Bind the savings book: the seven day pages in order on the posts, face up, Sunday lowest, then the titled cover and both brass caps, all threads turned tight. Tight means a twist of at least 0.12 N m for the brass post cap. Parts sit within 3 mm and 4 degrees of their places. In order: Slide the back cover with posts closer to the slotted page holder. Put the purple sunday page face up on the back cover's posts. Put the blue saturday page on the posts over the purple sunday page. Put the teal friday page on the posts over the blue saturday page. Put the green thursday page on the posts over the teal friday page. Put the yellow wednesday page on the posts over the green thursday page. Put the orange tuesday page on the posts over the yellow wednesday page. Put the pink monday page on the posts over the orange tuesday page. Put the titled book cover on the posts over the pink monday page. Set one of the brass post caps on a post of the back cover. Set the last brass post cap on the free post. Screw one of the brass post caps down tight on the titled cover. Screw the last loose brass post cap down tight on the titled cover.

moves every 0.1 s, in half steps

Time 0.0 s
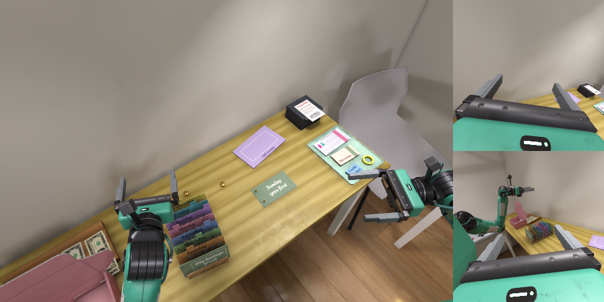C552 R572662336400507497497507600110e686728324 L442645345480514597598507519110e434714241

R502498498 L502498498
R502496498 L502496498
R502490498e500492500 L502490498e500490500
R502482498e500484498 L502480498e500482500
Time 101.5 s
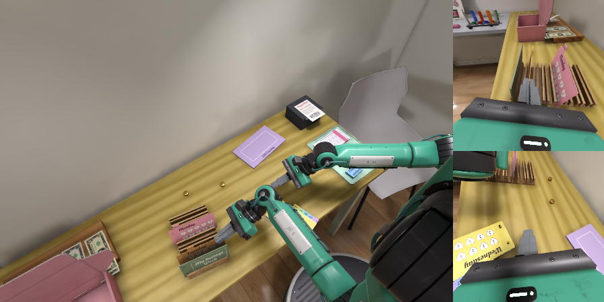C552 R530729382425564485459471586000e663683381 L478725330423545455459520589001e566688275

hold
L500484500
L498464504
L495442508
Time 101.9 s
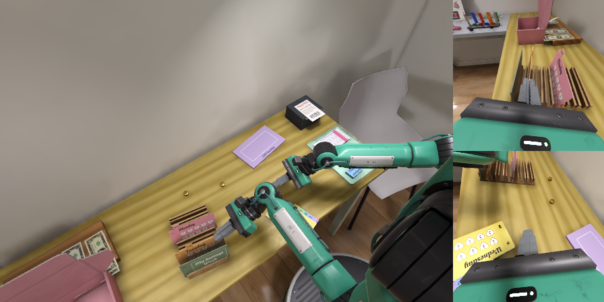C552 R529729382425564485459471586000e663683381 L478722330423545455459520589001e567688275

L495424512
L495406516
L497398520496502500500
L502396524490506497500
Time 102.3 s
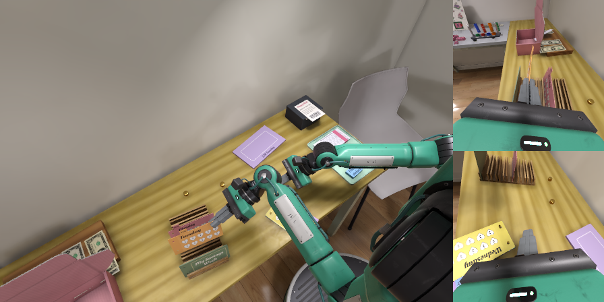C552 R530729382425564485459471586000e663683381 L477702334423545455460521589001e565688279

L512400527484508495500
L522404530478512492500
L528410534473516492500
L534420533469518492500
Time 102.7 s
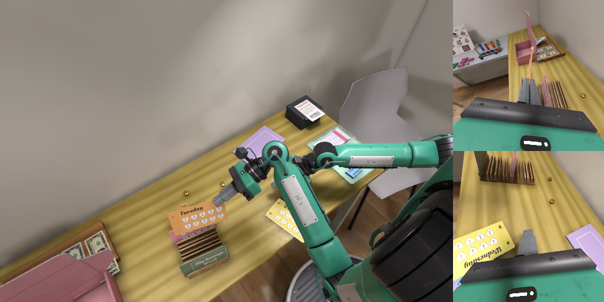C552 R530729382425564485459471586000e663683381 L482679343420542456472540587001e563688287

L540432529469520492500
L553460520470520494500e525496510
L563490511470520498500e539500485
L576516502470522500500
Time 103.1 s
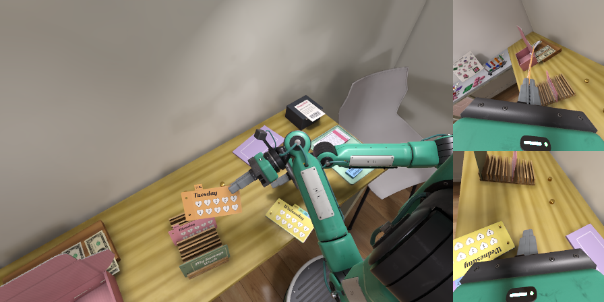C552 R530729382425564485459471586000e663683381 L494673347415535460488561579001e567687288

L585536494470524502500
L587544490472524502500e555498436
L585546492472524502500e552494442
L587546494472524502500e538492445
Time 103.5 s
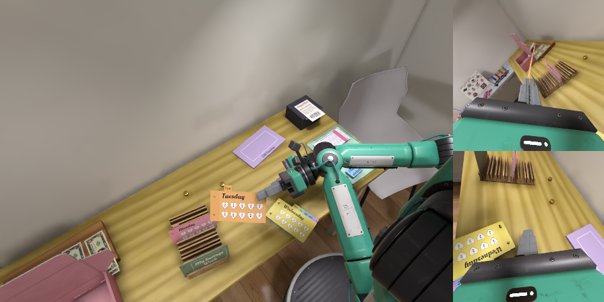C552 R530729382425564485459471586000e663683381 L513683346408526470500577564001e578687274

L587546494470524502500e528492448
L583550496472524502500e523492454
L578554498472524502500e517494459
L572560499472524504500e517492463
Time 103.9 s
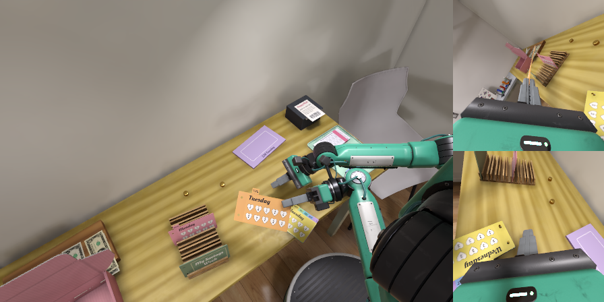C552 R530729382425564485459471586000e663683381 L532694345403518483509589544001e583685263

L566562501473524506500e536486471
L564568503473526506500e536486475
L564570503473526506500e515492481
L562570503473526506500e501498488
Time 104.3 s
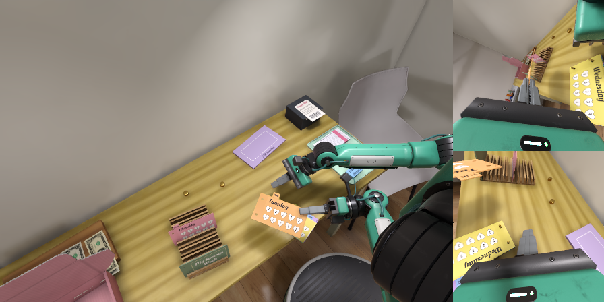C552 R530729382424564485459471586000e662683381 L544708346401512497511596525001e589683257

L562570504473526506500
L564572505473526506500
L560570504476524504500
L548562505480520503500
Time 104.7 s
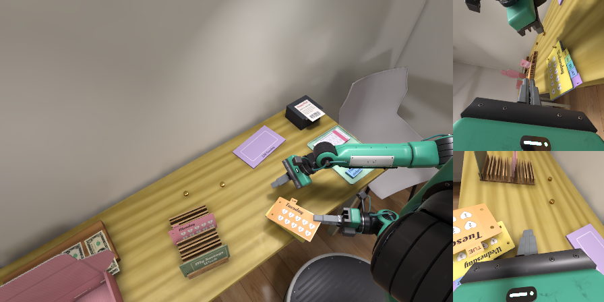C552 R530729382425564485459471586000e662683381 L559726347402508516508600501001e589683257

L532554506486516503500
L516542507490510501500
L504526506
L498512502500502500500
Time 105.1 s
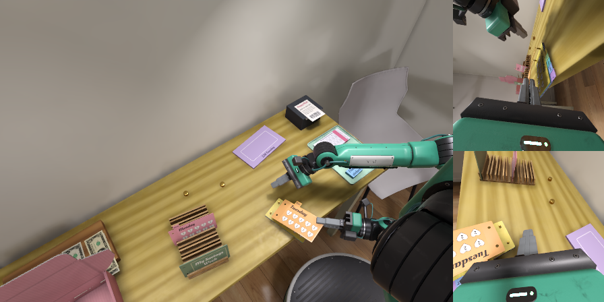C552 R530729383425564485459471586000e662683381 L562734349403508521507600495001e589683261

hold
L500498498500500500500
hold
hold
hold
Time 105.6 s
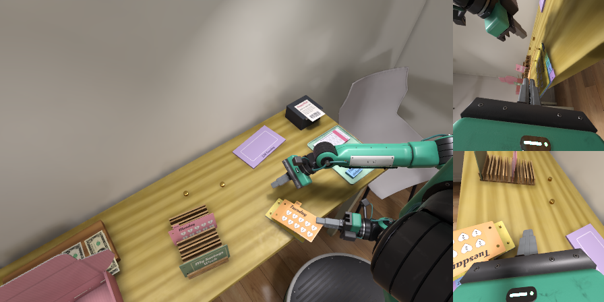C552 R530729382425564485459471586000e662683381 L562734349403508522507600494001e589683261

hold
hold
L494500504e489504507
L489500509e481508513
L483502513e483506515
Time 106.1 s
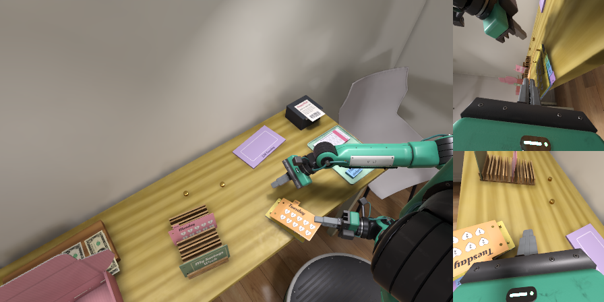C552 R530729382425564485459471586000e662683381 L561734351403508522507600495001e587684262

L481502515e489504515
L485504511e493504514
L494508504e497504510
L498510500e499502510
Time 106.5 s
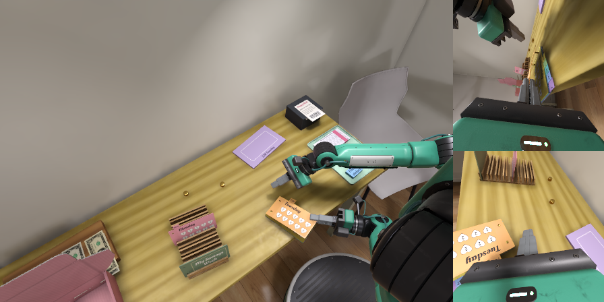C552 R530729382425564485459471586000e662683381 L558736353403508522507600495001e585685265

L500512500e497502512
L500510498e493504512
L500508498e489504509
Le494502506
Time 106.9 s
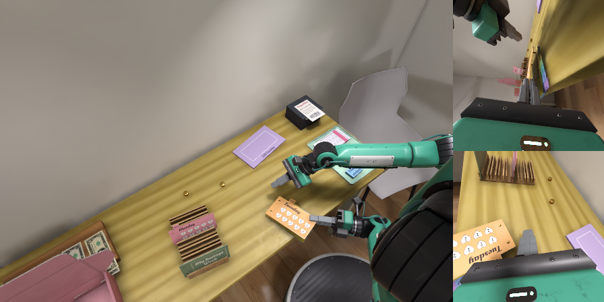C552 R530729383425564485459471586000e662683381 L558738353403508522507600495001e584685267

hold
hold
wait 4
L502498496
hold
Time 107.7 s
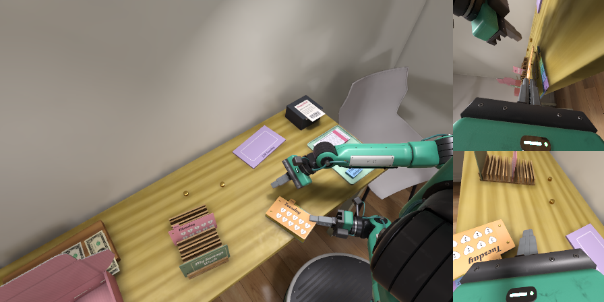C552 R530729383425564485459471586000e662682381 L558738353403508522507600495001e584685267

hold
L500500498
hold
hold
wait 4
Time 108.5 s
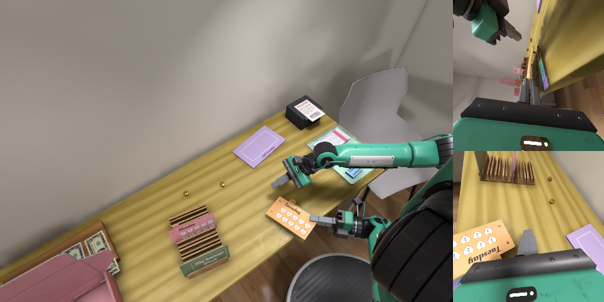C552 R530729383425564485459471586000e662682381 L558738353403508522507600495001e584685267

L500498500500498500500
hold
L500498500500498500500e495502508
L500500500500496500500e489504509
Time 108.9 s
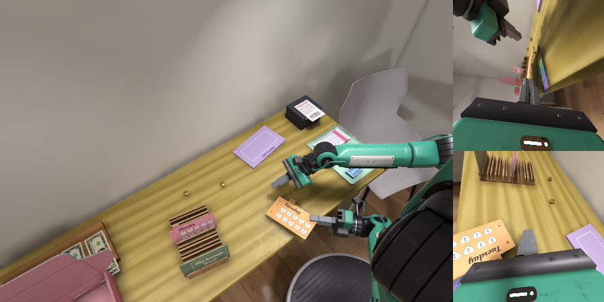C552 R530729383425564485459471586000e662682381 L558738353402508520507600494001e583685268

Le493504508
hold
hold
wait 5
L500498498500500500511
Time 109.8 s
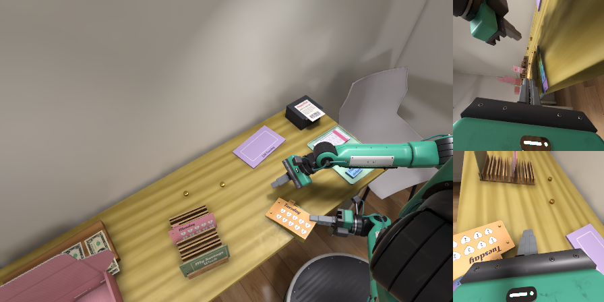C552 R530729383425564485459471586000e663683381 L558738353402508519507600494001e583686269

hold
hold
hold
hold
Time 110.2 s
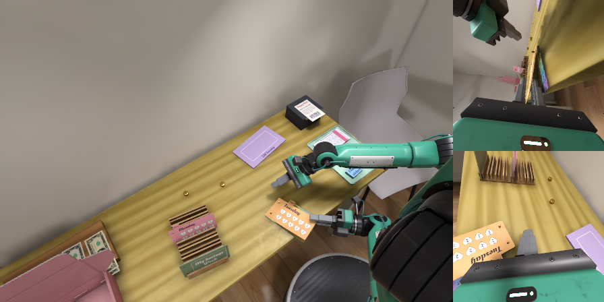C552 R530729383425564485459471586000e663683381 L558738353402508519507600494012e583686269

hold
L509498493
L517498483
L526492474
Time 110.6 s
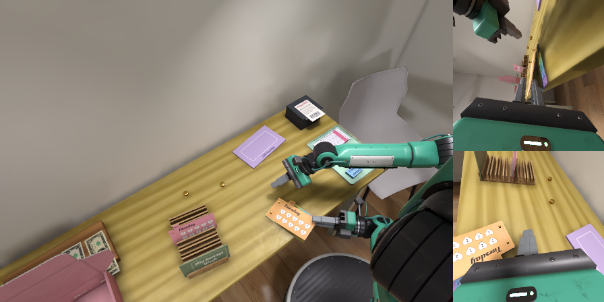C552 R530729383425564485459471586000e663683381 L561738351402508519507600494012e584685268

L527482466502500500500
L515464461
L497446462504496500506
L472432470512490501500e503490452
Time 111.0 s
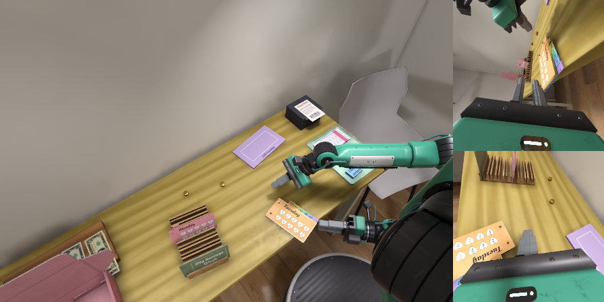C552 R530729382424564485459471586000e663683381 L563730344402508518507600496018e585684258

L449426478518486501500e509490461
L433426487524480502500e500496478
L424430492528478502500e492502497
L420432496528476502500e510498505
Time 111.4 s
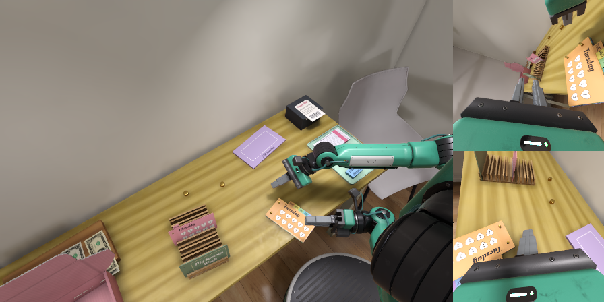C552 R530729383425564485459471586000e662683381 L547713341400505504506598517018e585683252

L420434496528476504500e511498513
L422434494530476504500
L422434494530476502500
L422432492530476502500
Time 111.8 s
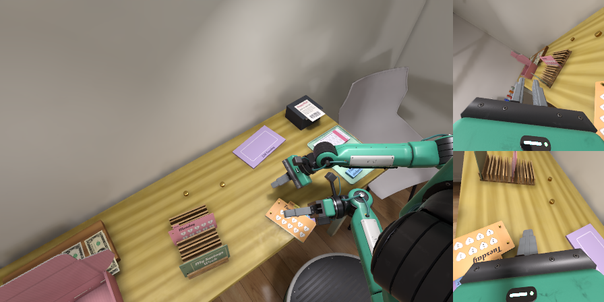C552 R530729382425564485459471586000e662682381 L529698341401505486499592539018e585684256

L424432490530476502500
L425432487530478502500
L425430483532478502500
L425430479532478502500
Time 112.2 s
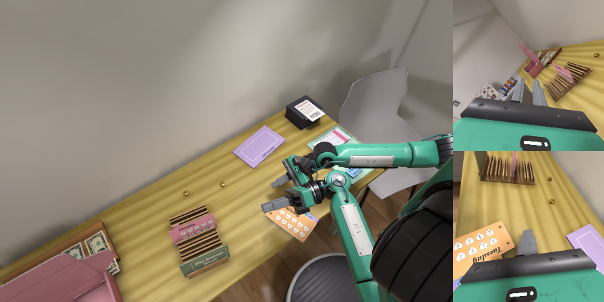C552 R530729382425564485459471586000e662683381 L514685339404508472491582556018e581685262

L427432481530478500500e471510540
L429446487530478500500
L430464493532480500500
L439498508532482500500
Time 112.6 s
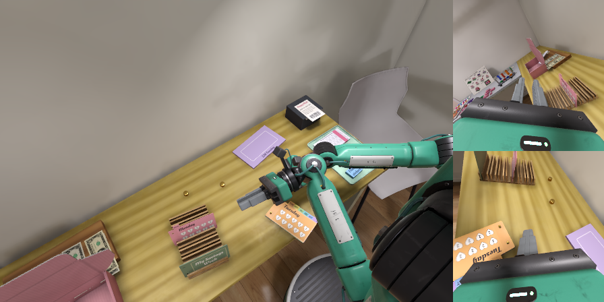C552 R529729382425564485459471586000e663683381 L498673336410516460480566572018e575687272

L446530522534482500500
L451560535534484498500
L453580543534486496500
L454586547534486496500e462498551
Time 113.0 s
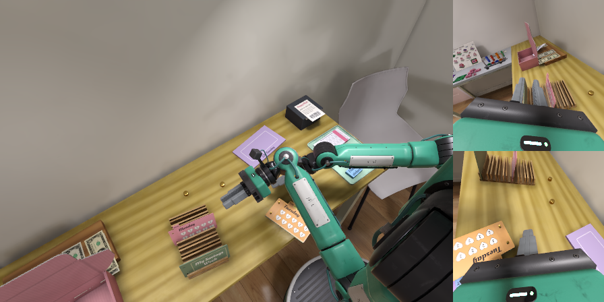C552 R530729383425564485459471586000e663683381 L485688344417530454469544584018e570687285

L455586545534486496500e456498547
L457588541534488496500
L463586535530490496500
L476582522522492498500
